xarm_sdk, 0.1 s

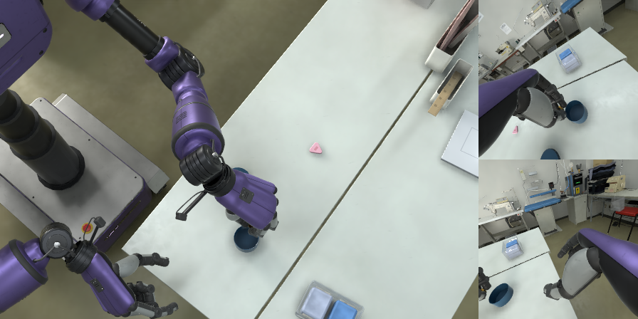R 798 -86 136, 44 58 -68, 80 -61 0, 68, tips 27 17 218, 27 147 219, 11 76 130, -17 70 116, -37 69 104. L 873 210 105, 0 -1 -100, -96 -28 0, 3, tips 26 -65 217, 42 -94 219, 11 -95 219, -18 -75 98, -39 -74 89. Camera 1113 -90 1666, -24 27 -93, 78 63 -2
right.set_servo_cartesian([798.1, -86.4, 136.4, 179.8, -46.8, 52.9])
right.set_gripper_position(345)
right.move_thumb(26.7, 17.0, 217.6)
right.move_index(26.7, 146.7, 219.4)
right.move_middle(10.7, 76.2, 129.9)
right.move_ring(-17.2, 70.4, 116.2)
right.move_little(-37.4, 68.5, 104.4)
left.set_servo_cartesian([872.9, 209.8, 104.5, 179.8, -0.4, -73.5])
left.set_gripper_position(18)
left.move_thumb(26.1, -64.9, 217.0)
left.move_index(41.9, -94.1, 219.4)
left.move_middle(11.1, -95.1, 218.8)
left.move_ring(-17.9, -74.5, 98.4)
left.move_little(-38.8, -73.5, 89.1)

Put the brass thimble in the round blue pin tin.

right.set_servo_cartesian([798.4, -87.0, 135.8, 179.8, -46.8, 52.8])
right.set_gripper_position(346)
right.move_thumb(26.7, 16.8, 217.6)
right.move_index(26.7, 146.9, 219.4)
right.move_middle(10.7, 76.3, 130.0)
right.move_ring(-17.3, 70.5, 116.1)
right.move_little(-36.4, 68.4, 104.0)
left.set_servo_cartesian([876.5, 185.8, 90.4, 180.1, 0.1, -73.2])
left.set_gripper_position(0)
left.move_thumb(27.1, -72.2, 215.0)
left.move_index(40.6, -90.0, 217.9)
left.move_middle(10.9, -92.8, 217.7)
left.move_ring(-17.8, -74.3, 98.1)
left.move_little(-38.0, -73.5, 89.0)
